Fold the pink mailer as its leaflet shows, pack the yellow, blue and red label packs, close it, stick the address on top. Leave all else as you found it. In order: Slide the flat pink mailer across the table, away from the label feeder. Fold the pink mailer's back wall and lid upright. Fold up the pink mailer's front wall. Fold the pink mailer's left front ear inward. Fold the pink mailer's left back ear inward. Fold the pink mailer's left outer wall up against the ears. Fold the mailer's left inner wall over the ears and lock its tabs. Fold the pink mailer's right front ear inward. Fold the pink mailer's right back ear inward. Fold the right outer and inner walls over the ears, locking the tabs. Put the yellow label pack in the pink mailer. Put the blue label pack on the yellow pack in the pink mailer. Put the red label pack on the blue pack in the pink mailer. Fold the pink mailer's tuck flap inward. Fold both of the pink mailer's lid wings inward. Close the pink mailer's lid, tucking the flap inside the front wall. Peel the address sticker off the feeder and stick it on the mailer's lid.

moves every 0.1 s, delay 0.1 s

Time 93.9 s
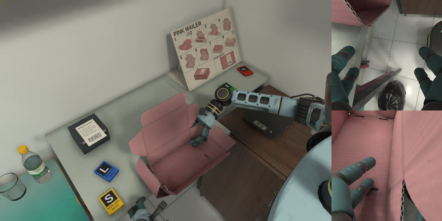C546 R520689392436553444431493572032t519477631i519525631m481523631r481472631e620644387 L486694320511583555576529441090t519553631i519447631m481448631r481553632e464629216

Rr500516498 L523476532477488497500
Rr500516498 L520475532483488499500
Ri500494499 L514478531487490500500
Ri500493499r500516497 L503485530492493499500
Rr500517497 L493491528495496499500
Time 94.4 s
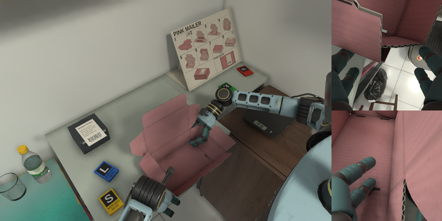C546 R520689392436553444431493572033t519477631i519526631m481523631r481475632e621644387 L493686331509594533585511448090t519553631i519447631m481448631r481553632e461640240

Ri500492499 L486495527497498498500
Ri500492499 L484498524498499497500e498496520
Ri500491499r500516497 L488499518t500499500e498496513
hold
L496500505t500498500
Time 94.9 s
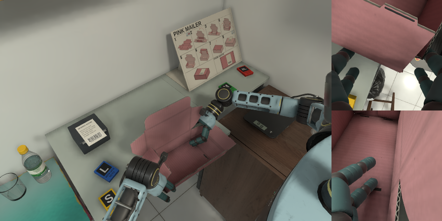C546 R520689392435552444431492572030t519477631i519523631m481523631r481478631e621644387 L489684340511595529586506450091t519554631i519447631m481448631r481553632e461639251

Lr500500499
Ri500493498r500513496 Lt500498500
Rr500512497 Lt500498500
Lt500499500i500504500m500504500r500495500
R499511501r500511497 L499500502
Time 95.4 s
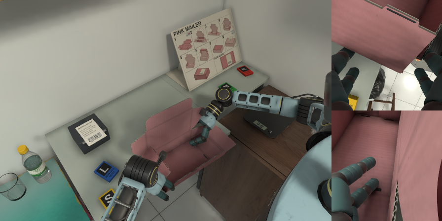C546 R520689392435552445432492572030t519477631i519523631m481523631r481479631e621644387 L489684340511595530586506450091t518553631i519447631m481448631r481553631e461639251

R499512501 Li500504500r500495500
R499513501r500510497 L498499503499499499500i500505500m500504500r500495500
L498499503499498498500i500505500m500504500
Rr500509498 L497499504498498497500i500505500
Rr500508499 L497499504t500492501i500509501m500508500r500491500
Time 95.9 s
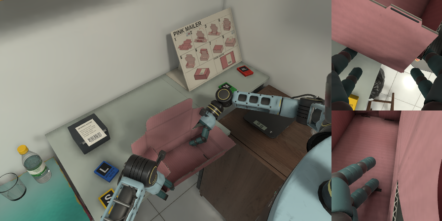C546 R520690392435552445432492573030t519477631i519523631m481523631r481480630e621644387 L488684340511595529587505451087t518554631i519451631m481453631r481546631e461639252

R499512501i500493499 Lt500481501i500524499m500523498r500475498
Rr500507499 L498499503499499499500t500471499i500538494m500537494r500462493
Lt500476499i500532495m500530495r500470494
Rr500506500 Lt500478496i500523493m500521494r500479494
Lt500483497i500511497m500508498r500492499
